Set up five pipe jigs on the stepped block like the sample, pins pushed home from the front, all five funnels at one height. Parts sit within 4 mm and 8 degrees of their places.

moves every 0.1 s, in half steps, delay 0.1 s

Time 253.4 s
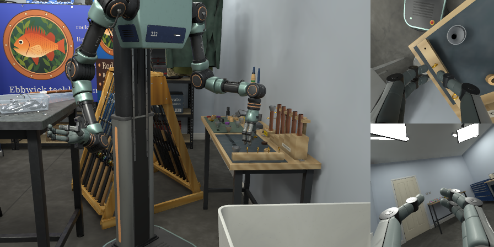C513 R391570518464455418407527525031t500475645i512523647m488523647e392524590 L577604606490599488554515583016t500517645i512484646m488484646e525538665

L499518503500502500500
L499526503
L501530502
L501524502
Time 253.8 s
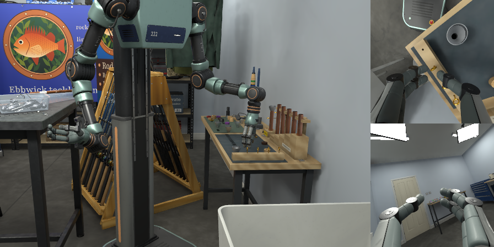C513 R391570518464455418407527525031t500475645i512523647m488523647e392524590 L577609606489599489555515582016t500517645i512484646m488484646e525538665

L501514502
L500506500
hold
hold
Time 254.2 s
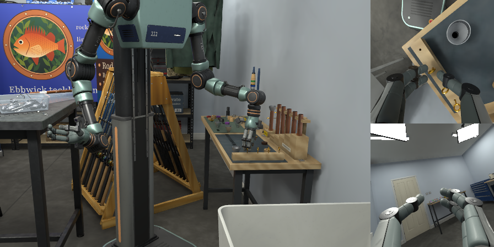C513 R391570518464455418407527525031t500475645i512523647m488523647e392524590 L578612606489599488555515582016t500517645i512484646m488484646e525538664

L498498501
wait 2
Lt500496500i500505500m500504500
hold
Lt500496500
Lt500496500i500505500m500504500
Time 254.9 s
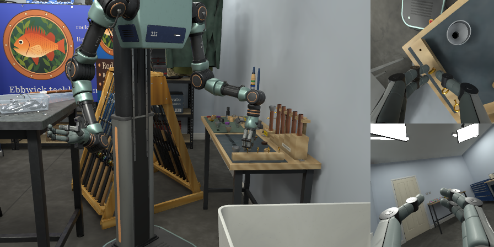C513 R391570518464455418407527525031t500475645i512523647m488523647e392524590 L578612606490599488555515582009t500514645i512488647m488487646e525538664

Lt500496500i500505500m500504500
Lt500496500i500505500
Lt500496500i500505500m500504500
Lt500496500i500504500m500504500
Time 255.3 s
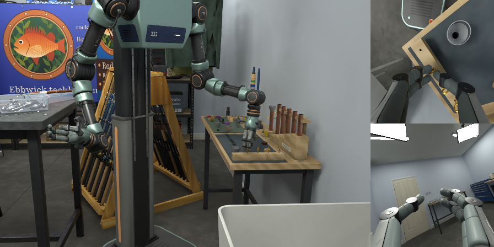C513 R391570518464455418407527525031t500475645i512523647m488523647e392524590 L578612606490599488555515582001t500510645i512492647m488491646e525538664

L500496500t500496500m500504500
L500490500t500499500m500501500
L501476502t500495498i500505498m500503499
L501458502t500491495i500508496m500506497
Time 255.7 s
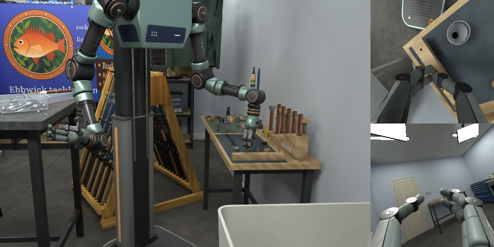C513 R391570518464455418407527525031t500475645i512523647m488523647e392524590 L578610606489599488555515582000t500507645i512495647m488494646e525538664

L503452507502500495500t500490495i500509496m500507497
L509458518503500486500
L518468529506500476500
L524480540507500469500
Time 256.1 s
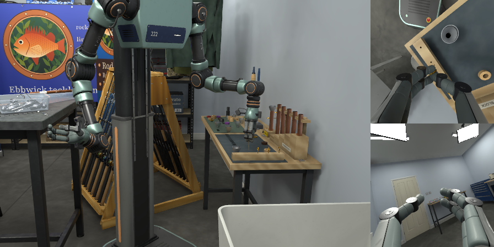C513 R391570518464455418407527525031t500475645i512523647m488523647e392524590 L579601609497599490556510582000t500504644i512498645m488496645e524537668

L527488545508500467500
L527490547509500464500
L529490545509500462500
L527492545508500460500
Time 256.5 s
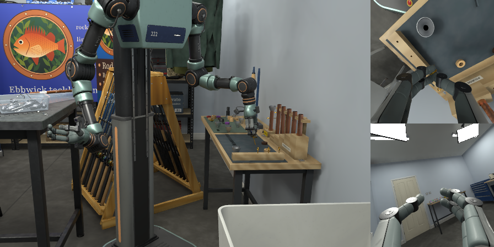C513 R391570518464455418407527525031t500475645i512523647m488523647e392524590 L586598619523597496556490583000t500504644i512498645m488496645e518536676

L525494546507500463500
L523496547507500463500
L526496548509500462500
L524496549509502462500
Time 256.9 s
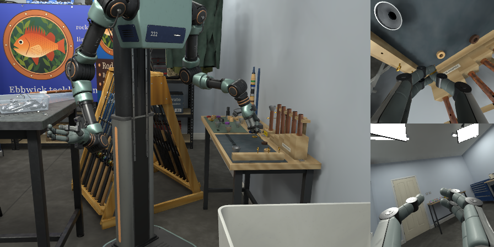C513 R391570518464455418407528525031t500475645i512523647m488523647e392524590 L593597629549587501550471581000t500504644i512498645m488496645e510533684

L522494549509502462500
L521492548509502462500
L521488548507504463500
L522484549507506463500
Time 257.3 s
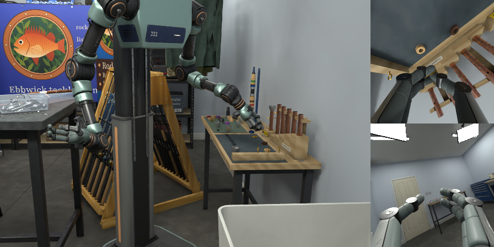C513 R391570518464455418407528525031t500475645i512523647m488523647e392524590 L598595640572569505540453578000t500504644i512498645m488496645e504530690

L522482549509506462500
L520482550509506462500
L521480554509506464500
L522480556509506464500
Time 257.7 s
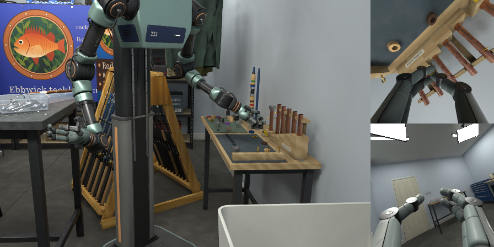C513 R391570518464455418407528525031t500475645i512523647m488523647e392524590 L604590653590544504527437573000t500504644i512498645m488496645e502525699

L522480556509506464500
L521478554509508464500
L528478543507510469500
L533484530504508477500
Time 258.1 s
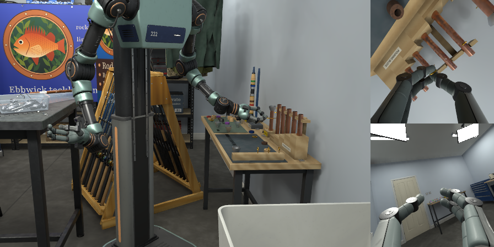C513 R391570518464455418407528525031t500475645i512523647m488523647e392524590 L610585664598519500515427567000t500504644i512498645m488496645e506522703

L535490516501506487500
L528494506
L518498502
L508498499502498499500
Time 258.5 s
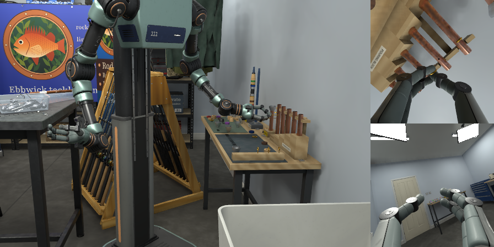C513 R391570518464455418407527525031t500475645i512523647m488523647e392524590 L615584667599513497512426566000t500504644i512498645m488496645e510522703

hold
hold
hold
hold
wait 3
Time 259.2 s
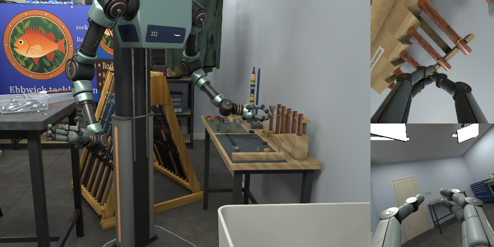C513 R391570518464455418407528525031t500475645i512523647m488523647e392524590 L616584667599513498511426566000t500504644i512498645m488496645e511523703

hold
L503500501
L507500506499496498500
L511500513499494498500
L514500514500494500500
L517500510500496500500
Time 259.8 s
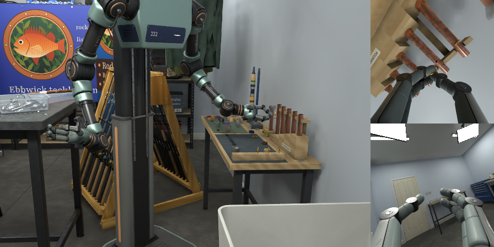C513 R391570518464455418407528525031t500475645i512523647m488523647e392524590 L618584669599512501509426567000t500504644i512498645m488496645e512523702

L517500504
L513500499
L506498500
L502498499
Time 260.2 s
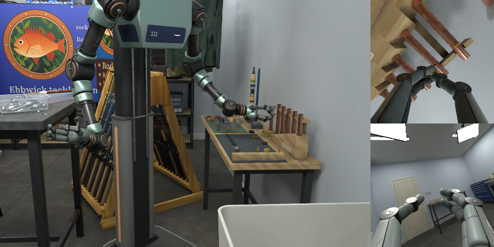C513 R391570518464455418407527525031t500475645i512523647m488523647e392524590 L621584670599512502508426567000t500504644i512498645m488496645e515523702

hold
hold
L504500499
L510500498
L517498500
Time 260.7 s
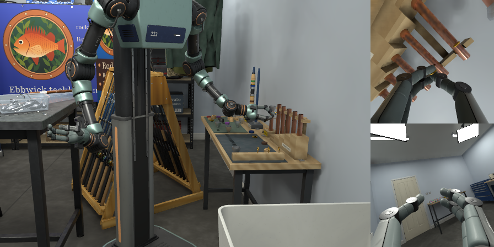C513 R391570518464455418407528525031t500475645i512523647m488523647e392524590 L621584670599512502508426567000t500504644i512498645m488496645e515524702

L522498502
L526498500
L526498500
L519498499
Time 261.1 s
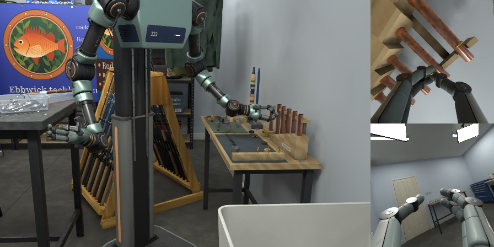C513 R391570518464455418407527525031t500475645i512523647m488523647e392524590 L626584670599512502508426567000t500504644i512498645m488496645e518524701

L511498500
hold
hold
hold
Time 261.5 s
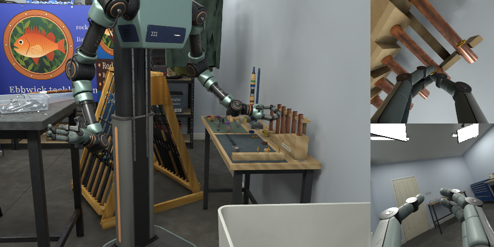C513 R391570518464455418407527525031t500475645i512523647m488523647e392524590 L629584670599512502508426567000t500504644i512498645m488496645e520524700

Lt500496499i500503499m500503499
Lt500499500i500501500m500501500
Lt500502500i500498500m500498500
Lt500503500i500497500m500497500
Lt500504500i500496500m500496500
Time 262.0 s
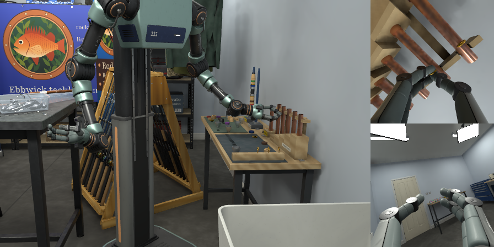C513 R391570518464455418407527525031t500475645i512523647m488523647e392524590 L629584670599512502508426567000t500505644i512498646m488495646e520524700

Lt500509500i500489500m500492500
Lt500510501i500488501m500491501
hold
Lt500505501m500495501
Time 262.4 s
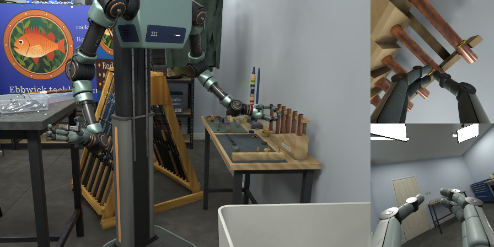C513 R391570518464455418407527525031t500475645i512523647m488523647e392524590 L629584670599512502508426567006t500512644i512489646m488489646e520524700

hold
L495500498506500500500
L488500496515498500500
L480500497524498501500t500501500
